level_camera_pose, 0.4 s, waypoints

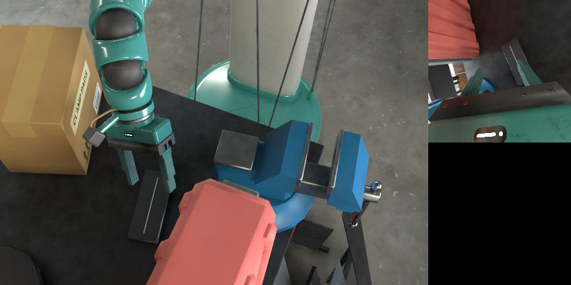R -119 855 408, 14 84 -52, -86 37 36, 73. Camera 973, -1 87 49, 100 1 0
R470714352514584448414537536073

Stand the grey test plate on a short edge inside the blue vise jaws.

R469728357493576436402508520110
